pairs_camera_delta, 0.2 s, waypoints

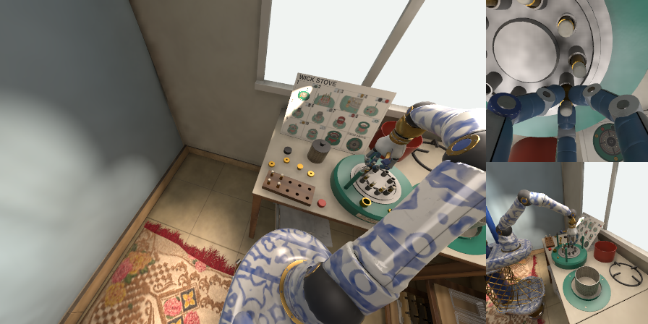R 523 9 735, 1 58 81, -39 -74 54, 7, tips 0 -11 146, 8 6 146, -12 6 146. Base. Camera 1519, 0 -58 -81

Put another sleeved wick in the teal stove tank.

position x=+0 y=+3 z=+3 grip=-7 thumb thumb_x=+0 thumb_y=+6 thumb_z=-3 index index_x=-10 index_y=-4 index_z=-5 middle middle_x=+9 middle_y=-5 middle_z=-4 | base forward=+0 left=+0 turn_left=+0.0
